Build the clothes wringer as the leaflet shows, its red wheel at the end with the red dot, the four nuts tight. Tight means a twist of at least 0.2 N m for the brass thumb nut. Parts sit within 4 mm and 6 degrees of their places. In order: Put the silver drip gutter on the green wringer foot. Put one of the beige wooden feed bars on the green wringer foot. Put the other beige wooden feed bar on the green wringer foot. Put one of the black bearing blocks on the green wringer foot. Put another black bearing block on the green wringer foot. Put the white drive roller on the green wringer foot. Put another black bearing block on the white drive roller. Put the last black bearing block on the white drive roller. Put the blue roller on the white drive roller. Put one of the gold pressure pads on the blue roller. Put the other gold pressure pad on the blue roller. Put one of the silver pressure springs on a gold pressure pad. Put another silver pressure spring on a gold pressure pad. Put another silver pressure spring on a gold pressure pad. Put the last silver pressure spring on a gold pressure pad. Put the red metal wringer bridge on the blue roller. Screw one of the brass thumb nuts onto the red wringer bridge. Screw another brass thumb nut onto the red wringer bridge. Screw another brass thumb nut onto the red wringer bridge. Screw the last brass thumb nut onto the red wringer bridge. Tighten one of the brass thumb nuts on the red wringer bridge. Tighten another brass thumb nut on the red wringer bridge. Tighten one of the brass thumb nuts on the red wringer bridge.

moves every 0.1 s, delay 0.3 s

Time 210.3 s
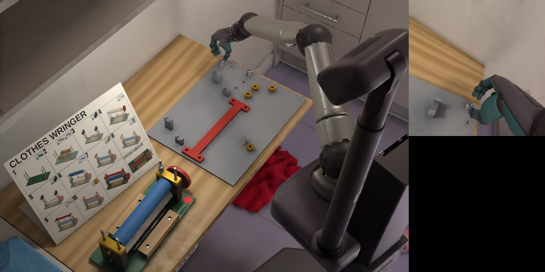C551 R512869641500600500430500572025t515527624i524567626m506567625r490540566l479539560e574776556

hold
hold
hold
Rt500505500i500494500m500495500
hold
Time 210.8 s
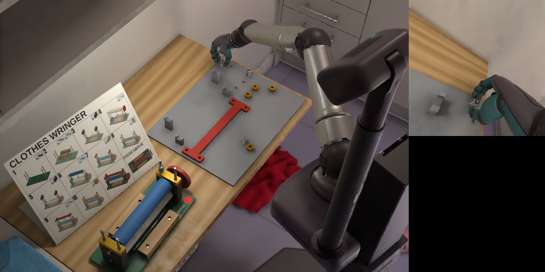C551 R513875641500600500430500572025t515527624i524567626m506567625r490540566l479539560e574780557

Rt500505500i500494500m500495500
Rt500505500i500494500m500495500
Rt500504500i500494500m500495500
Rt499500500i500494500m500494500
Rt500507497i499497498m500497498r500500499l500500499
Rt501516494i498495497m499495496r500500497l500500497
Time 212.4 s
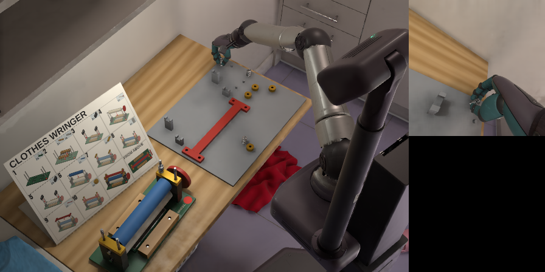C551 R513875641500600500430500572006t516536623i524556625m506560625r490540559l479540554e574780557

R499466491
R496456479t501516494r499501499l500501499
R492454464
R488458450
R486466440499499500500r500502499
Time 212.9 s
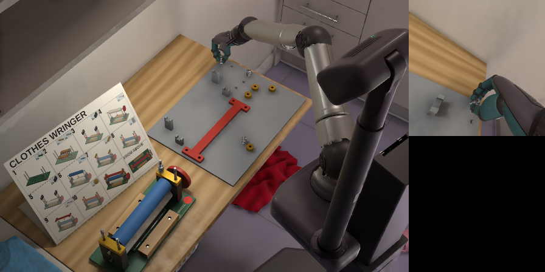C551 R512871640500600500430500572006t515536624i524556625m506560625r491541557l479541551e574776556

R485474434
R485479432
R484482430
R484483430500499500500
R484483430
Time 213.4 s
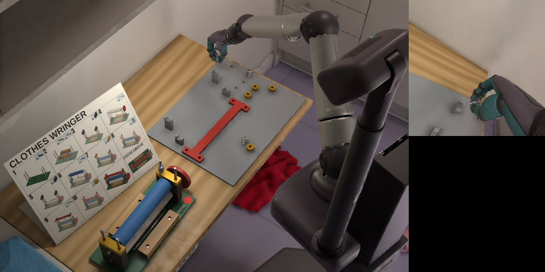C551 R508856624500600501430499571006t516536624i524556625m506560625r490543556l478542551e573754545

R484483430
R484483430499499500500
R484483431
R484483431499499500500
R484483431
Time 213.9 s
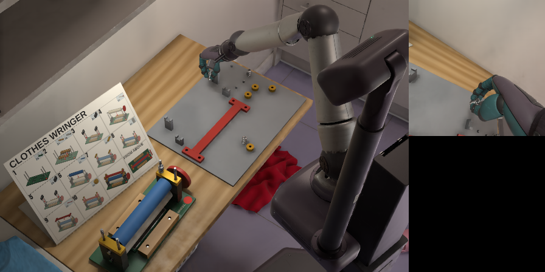C551 R502849597500600501429499571006t516536624i524556625m506560625r490543555l478542550e567737528

R484483431500499499500
R484483431
R484483431500499500500
R484483431
R485483431500499500500t500516494i499494498m499488494
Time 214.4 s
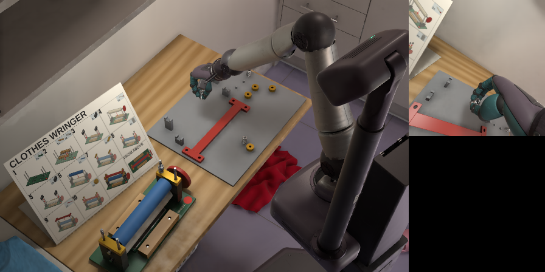C551 R494842566500600500428500570006t516536624i524556625m506560625r490543555l478542550e560726507

R484483430e503491443
R484483430500498500500
R484483430
R484483430
R484484431
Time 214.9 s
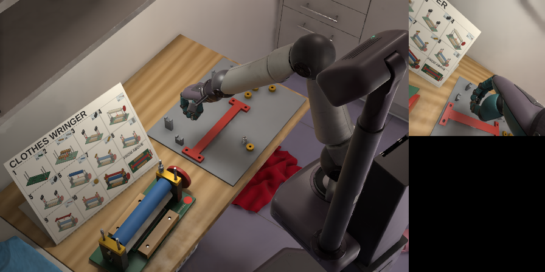C551 R487835538500600500428500569006t516536624i524555625m506560625r490543555l478542550e557720482

R485485434
R487487440
R489491447499499500500
R491496458
R493503469
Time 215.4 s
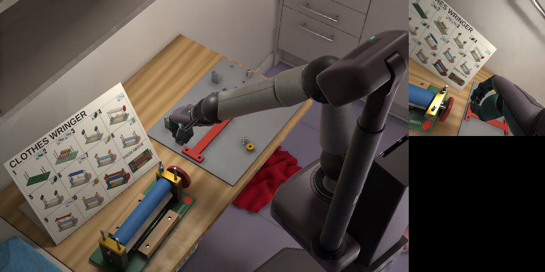C551 R480829511500600501427499568006t516536624i524555625m505560625r490543555l478542550e562719464

R496506480
R498508490
R500506496
R501505499
hold
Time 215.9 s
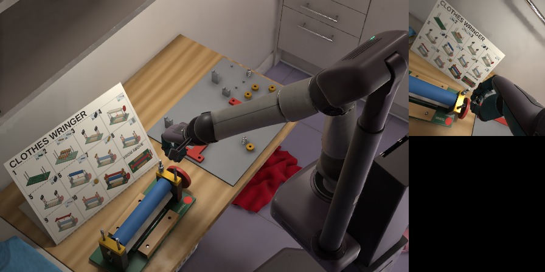C551 R476828495500600500426500568006t516536624i524555625m505560625r490543555l478542550e563720456

R501502500
hold
hold
hold
hold
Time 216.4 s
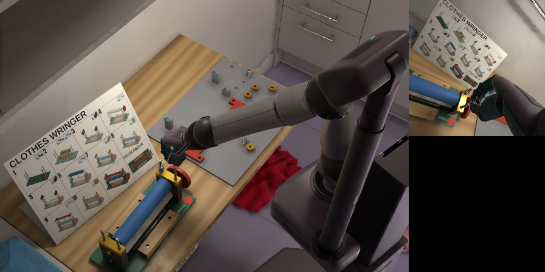C551 R476830493500600500426500568006t516536624i524555625m505560625r490543555l478542550e562720455

Rt499516494m500488494
hold
hold
hold
R502500500
R502500501
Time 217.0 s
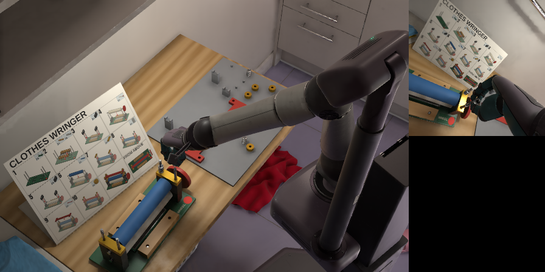C551 R476830493500600500426500568006t515536624i524555624m506560625r490543555l478542550e562721455

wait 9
R502500500501500500500
R501502500
R501504499
R500506499501500501500
R500506499501500501500
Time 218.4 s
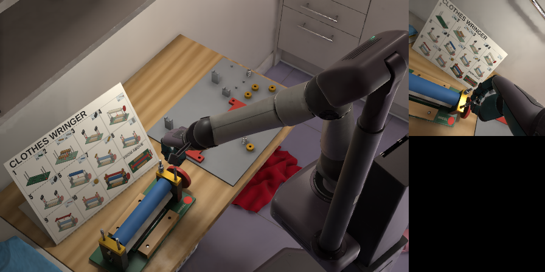C551 R476830494500600500426500568006t515536624i524555624m506560625r490543555l478542550e561721455

R501507499502500501500
R501507499
R501507499
R501506500
R501506500
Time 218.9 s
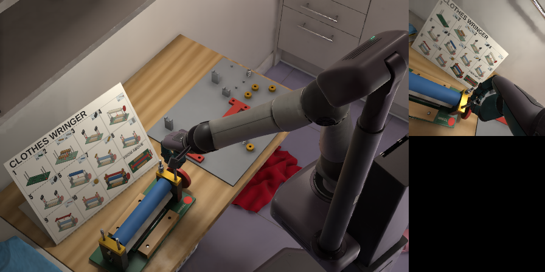C551 R476833493499600502426498568006t515536624i524555624m506560625r490543555l478542550e559722452

R501506500
R501506500
R502507501
R502507501
R501507501
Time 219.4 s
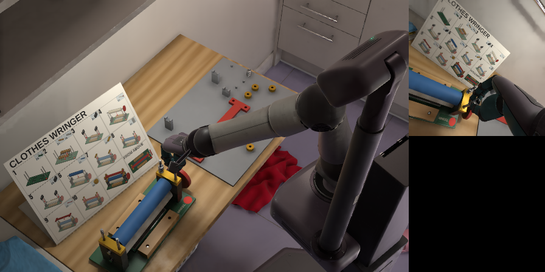C551 R476836493499600502426498568006t515536624i524555624m506560625r490543555l478542550e557723449

R501506500i498496499m500487494
R501505500
hold
hold
hold
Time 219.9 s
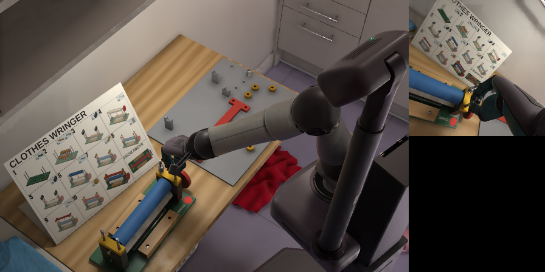C551 R476839493499600502426498568006t515536624i524555625m506560625r490543555l478542550e555725448

hold
R501510500
R501520500
R501526500
R501524500
R501515500
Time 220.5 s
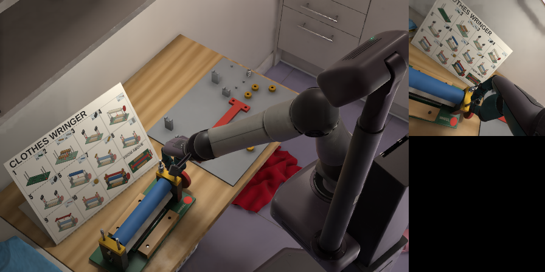C551 R476840493499600502426498568006t515536624i523556625m507560625r490543555l478542550e554726447

hold
R501502500
hold
hold
Rt500512496i499497499m499490495
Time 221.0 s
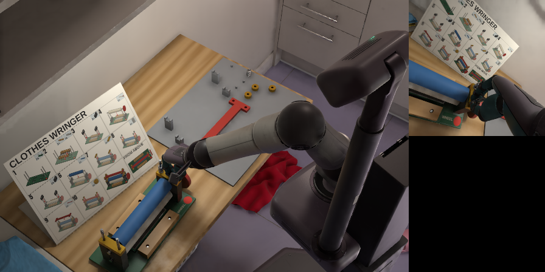C551 R475848493499600502426498568006t515536624i523555625m507560625r490543555l478542550e547731443

Rt500504499i500499500m500496499
Rt500499500i500501500m500501500
Rt500497500i500503500m500503500
Rt500496500i500505500m500505500
Rt500493500i500511500m500507500r500498504l501498502
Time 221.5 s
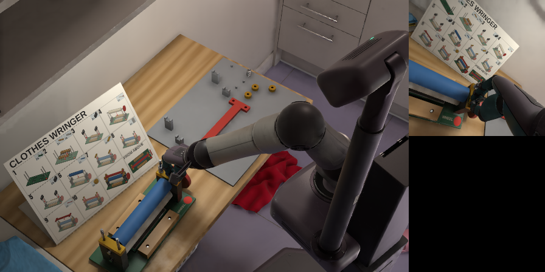C551 R475848493499600502426498568007t515535624i523556625m507560625r490543555l478542550e547731443

Rm500504500l500498505
Rt500497500i500505500m500501500r500498507l500499504
R501497500r500500504l500499506
R501486500r500500502
R502473503r500500502l501500504
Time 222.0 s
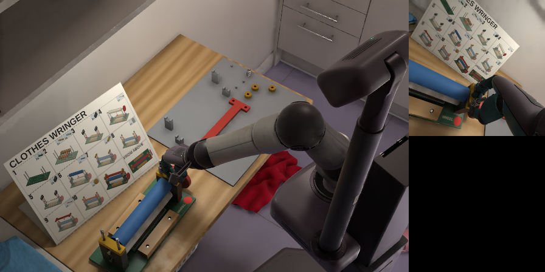C551 R475848493499600502426498568023t515528624i523566625m507567626r490541559l479540553e547731443

R508467517r500500502
R516469533r500500502
R524483550499501500500r500500502
R529496560
R531506565r500499501
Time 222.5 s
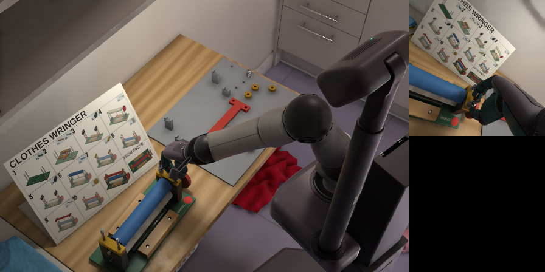C551 R476844493499600502426498568024t515527624i523567625m507567625r490541563l479539559e552727446

R532511567500501500500
R532512567
R533512567500501500500
R532512567
R532511567500501500500
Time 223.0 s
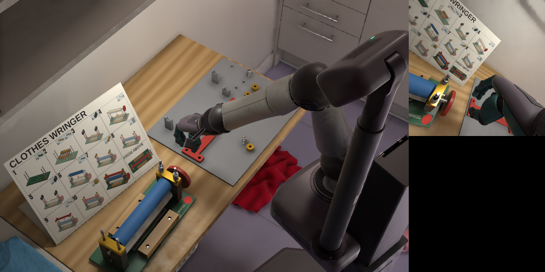C551 R486840517499600501427498568024t515527624i524567625m507567625r490540566l479539560e554722464

R532512567e509505561
R533512567500502500500e513508561
R533512568e519510562
R533512567e527512563
R531510562e532514559
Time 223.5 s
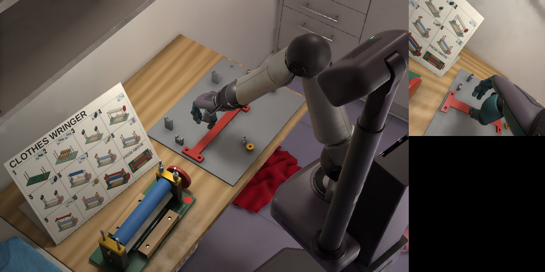C551 R497845541500600501427499569024t515527624i524567625m507567625r490540566l479539560e555722488

R528509555499501500500e537515554
R525509549e546518554
R523508545e560523556
R522506545501501501500e566528554
R521505543e564531547
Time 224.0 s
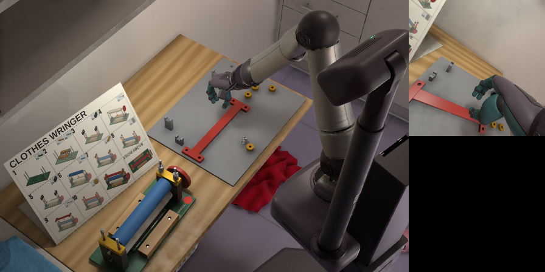C551 R510850569500600501428500570024t515527624i524567625m507567625r490540566l479539560e565727512

R523506547500501501500e563538544
R525508553e563546542
R529510560500501500500e562555540
R531511565500501500500
R532512565
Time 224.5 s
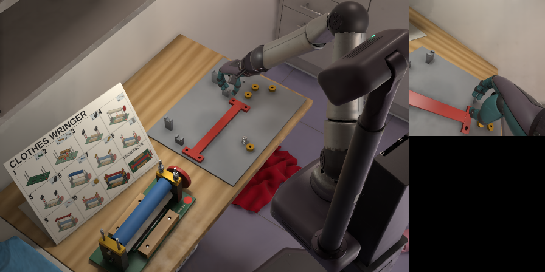C551 R518854587500600501429500570024t515527624i524567625m507567625r490540566l479539560e588738532

R531512563500501500500
R528513557
R524513549
R519515538
R513515526
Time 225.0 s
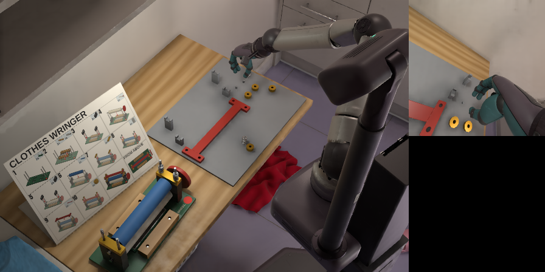C551 R530858612500600500430500571024t515527624i524567625m507567625r490540566l479539560e610760547

R508514516
R503510508
R501507502e501510503
R500505500e501506501
hold
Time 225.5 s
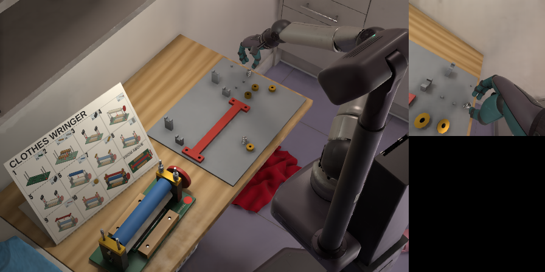C551 R538864627500600500430500572024t515527624i524567625m507567625r490540566l479539560e614775552

R500502499
hold
hold
hold
hold
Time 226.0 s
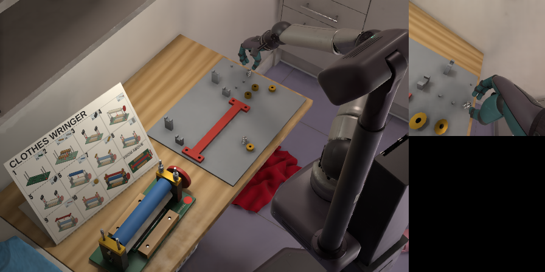C551 R538867628500600500430500572024t515527624i524567625m507567625r490540566l479539560e615778552

hold
hold
hold
hold
R499499498
R499499497
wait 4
R501508499
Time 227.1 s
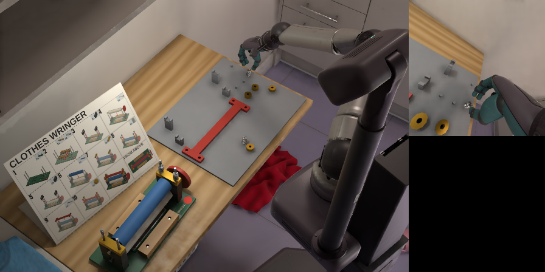C551 R537867628500600500430500572024t515527624i524567625m507567625r490540566l479539560e614777552

R501517499500501501500
R501523499
R501521499
R500515499500500500500
hold
R500502499
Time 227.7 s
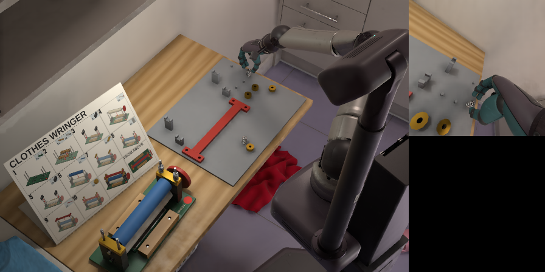C551 R538870628500600500431500572024t515527624i524567625m507567625r490540566l479539560e614779553

hold
hold
Rt500504500i500496500m500494500
hold
Rt500504500i500496500m500494500
Rt500504500i500496500m500494500
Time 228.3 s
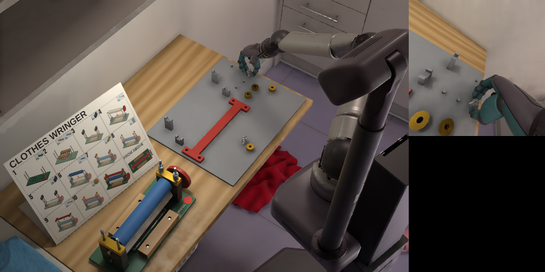C551 R538875628500600500431500572024t515528624i524566625m507566626r490540566l479539560e613782554

Rt500504500i500496500m500494500
Rt500499500i500495500m499499499
Ri500495500
Ri500495500
Rt501506499i500499499m500496499
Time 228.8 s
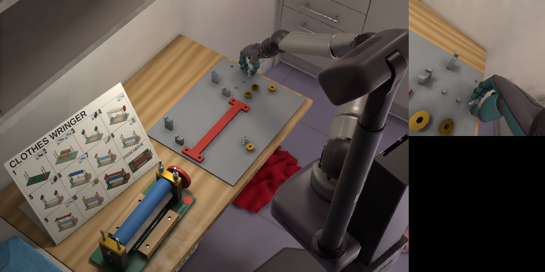C551 R538875628500600500431500572012t515532625i524560625m507559627r490540566l479539560e613781554

Rt501512497i499497498m500493498r500500498l500500498
Rt501510497m500494498r500500497
Rt501510497i499495498m500494497r500500497l501500497
Rt501511497i499494498m500493497r500500497
Rt501512497r500500497l501500497
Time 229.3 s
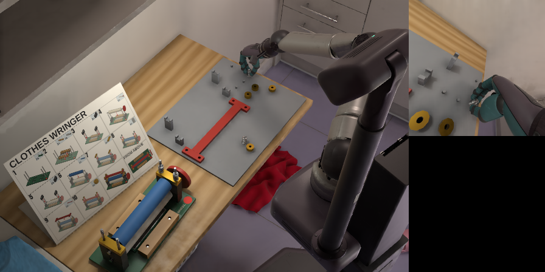C551 R538875628500600500431500572009t515534624i524557625m506558625r490540565l479539559e613781554

Rt501512496r500500497
Rr500500497l500500498
Rr500501497l500500498
R500498499
R500491498l500501498
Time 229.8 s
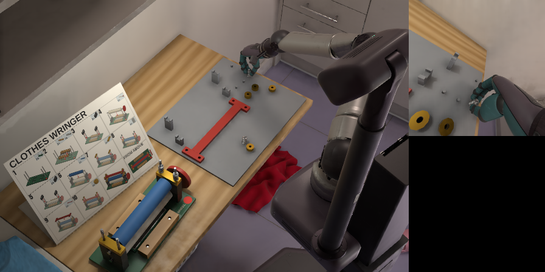C551 R538875628500600500431500572008t515534624i524557625m506558625r490540560l479539555e613782554

R499479498r499501498
R493469490e501480494
R482464478500498500500
R471466464500497500500m499492496r500502499l500501499
R461473453500497500500
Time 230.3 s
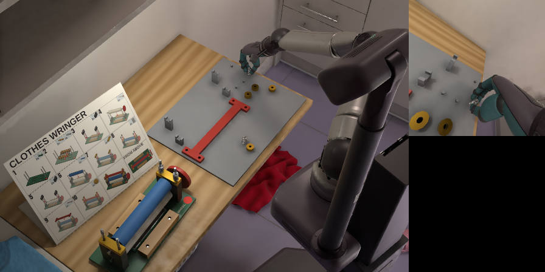C551 R538872628500600500431500572008t515534624i524557625m507558625r490541557l479540552e614780554

R457480447500497500500
R455484444500497500500e463456487
R455485443500496500500
R454486443499496500500m500493497
R454486443499496500500
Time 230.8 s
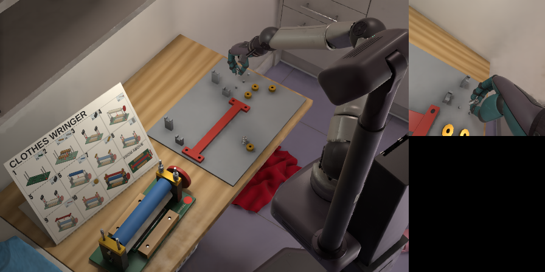C551 R525861613500600500428499570007t515534624i524557625m506557625r490543556l478541551e608765549

R454486443499496500500e452465477
R455486443500496500500e452467474
R456486442500496500500e454471472
R457486442500496500500e457474471
R457486441500496500500e460477471
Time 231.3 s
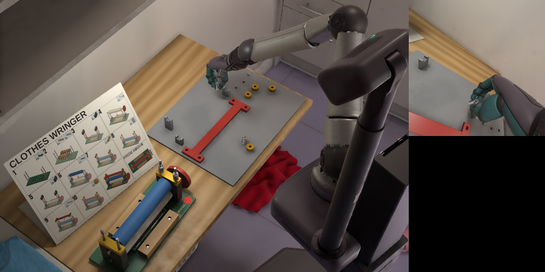C551 R506855590500600500425500566007t515534624i524557625m506557625r490543556l478541551e590748542

R458486441500496500500e463481472
R459486440500496500500e467484473
R460486440500495500500e471487474
R462486439500495500500e474490476
R463486439500495500500e476492478
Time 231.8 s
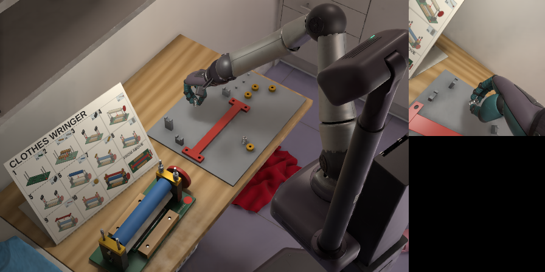C551 R488850567500600500421500561007t515534624i524557625m506557625r490543556l478541551e573737530

R463486438500496500500e477494480
R464486438500496500500e478495481
R465486437500496500500e478497482
R467486436500496500500e479498483
R468486436500495500500e479500484
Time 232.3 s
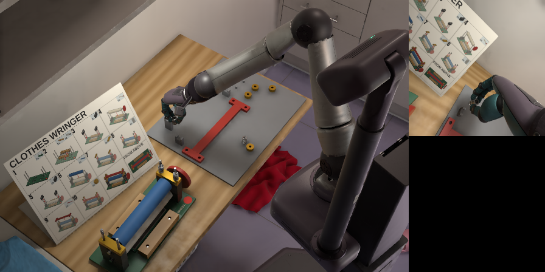C551 R472844543500600500417500556007t515534624i524557625m506557625r490543556l478541551e562733520

R469486435500495500500e478501484
R470486435500496500500e477502484
R471486434500496500500e476503483
R472486433500496500500e476504482
R474486433500496501500e475505482
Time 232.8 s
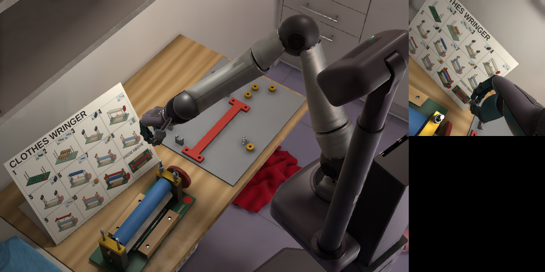C551 R458839517500600500414500551007t515534624i524557625m506557625r490543556l478541551e553732513

R475486432500496501500
R475486433500496501500
R475485432500496500500t500511496
R475486432500496500500
R476485432500496500500e471514477
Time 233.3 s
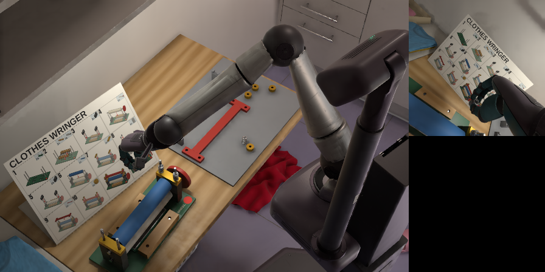C551 R447835493500600500412500547007t515534624i524557625m506557625r490543556l478541551e543733506

R477486434500496500500
R478487437500496500500
R479490442
R482493449500498501500
R486498459500498501500
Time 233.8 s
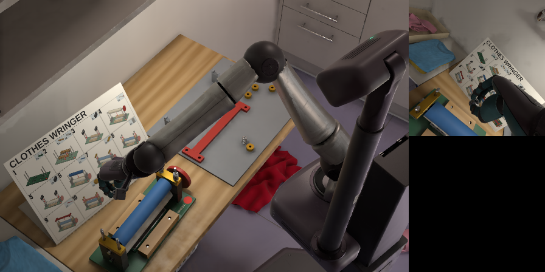C551 R436829463500600500409500541007t515534623i524557625m506557625r490543556l478541551e532738497

R490503470
R494507481
R498508490
R500507496
Rt501511497m500492496
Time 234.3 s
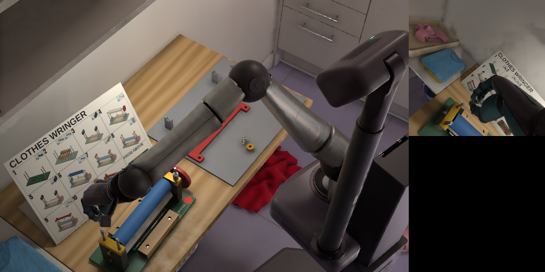C551 R429827445500600500408500539007t515534623i524557625m506557625r490543556l478541551e523743487

R501502500
R502501500
hold
R502500500
hold
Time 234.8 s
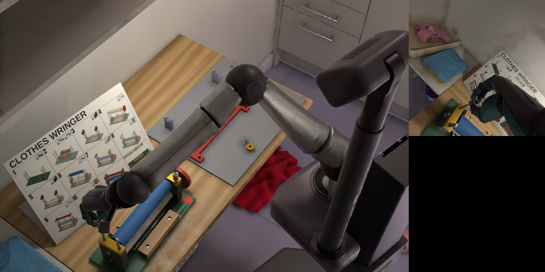C551 R428830444500600500408500538008t515534624i524557625m507557625r490543556l478541551e521745485

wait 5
R503499501t502512497i499496499e498503504
Re498503504
hold
hold
hold
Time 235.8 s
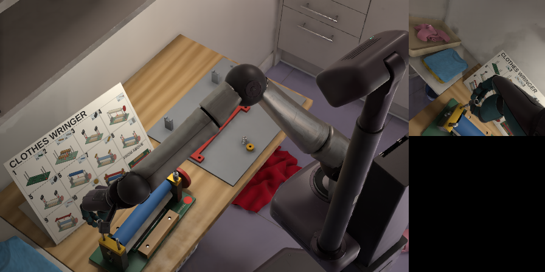C551 R429830444500600500408499538008t515534624i524557625m507557625r490543556l478541551e521745486

hold
R501501500500500499500
R501503499501500499500
R501505499502500499500
R501506499
